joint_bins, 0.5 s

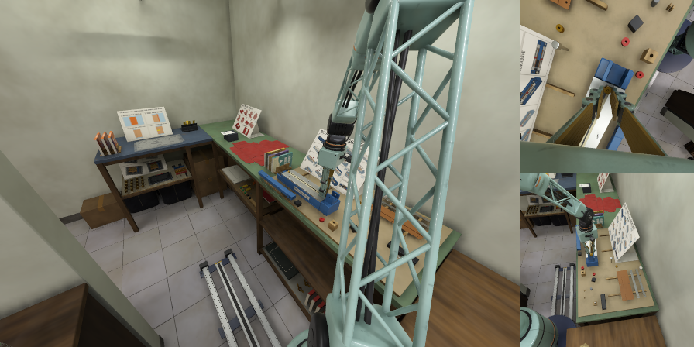R joints 47 27 115 0 39 -63, 477 -482 105, -1 1 -100, -27 96 1, 17. Torso joints 46. Base. Camera 56 162 648, 72 -45 -53, -53 -85 0

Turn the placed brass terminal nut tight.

129 129 126 128 129 199 0 128 128 128 128
